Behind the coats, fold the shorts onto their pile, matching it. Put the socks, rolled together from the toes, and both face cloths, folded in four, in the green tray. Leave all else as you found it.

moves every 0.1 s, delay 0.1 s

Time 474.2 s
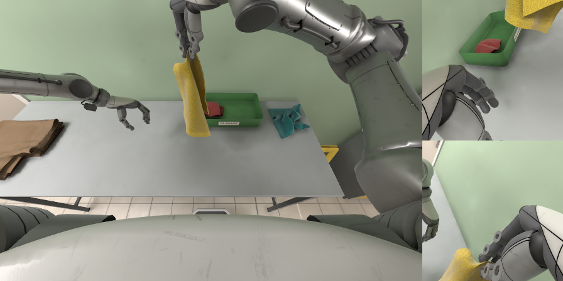C557 R486547349490599512433484573000t517539635i527554636m507557636r489551632e587541336 L422620350512596477427493432050t513482634i525416635m507416635r488416632e360520284 E500557

R503499498499490500500t503524491 L504479507491496489500
R504499499500490500500t503524491 L504480507491496489500
R503499498500489500500t503524491 L504480507492496489500
R503499498500489500500t503524491 L504480507492496489500
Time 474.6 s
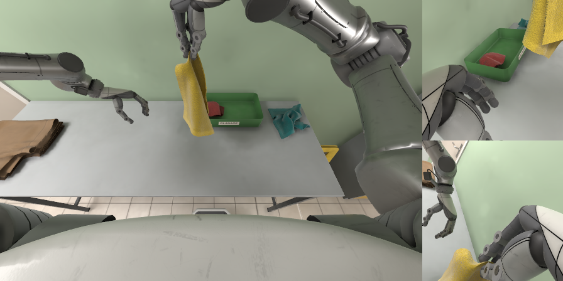C557 R487546349488599510421485560000t517539635i527554636m507557636r489551632e591544335 L424611353531589466431496428050t513482634i525416635m507416635r488416632e359523284 E500557

R502499498499489500500t503524491 L503480508492496489500
R503499498499489500500t503524491 L503481507492496489500
R503499498499489500500t503524491 L503480507492496489500e499513504
R503499498500489500500t503524491 L504480507492496489500e498516503
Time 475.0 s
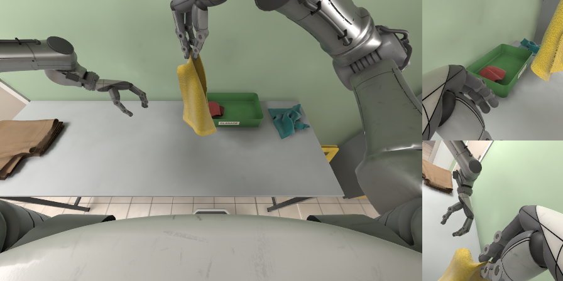C557 R488546348487599507413485547000t517539635i527554636m507557636r489551632e593546335 L426603357546578459434499424050t513482634i525416635m507416635r488416632e359526285 E500557

R502499498500490500500t503523491 L503482506492496489500e499515504
R502499498500492499500t503523492 L503485505493496491500e500513505
R502499499500493500500t503523492 L503488504495497493500
R502498499500495500500t503523492 L503490503496498495500
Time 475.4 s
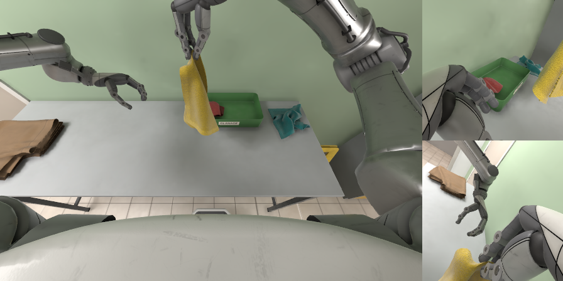C557 R488546348487599506408486536000t517539635i527554636m507557636r489551632e593547334 L427596359558567454438500421050t513482634i525416635m507416635r488416632e359531286 E500557

R502499498500497500500t503523491 L502493501498499496500
Rt503523491
Rt503523491 L501498499
R501499499t503523491
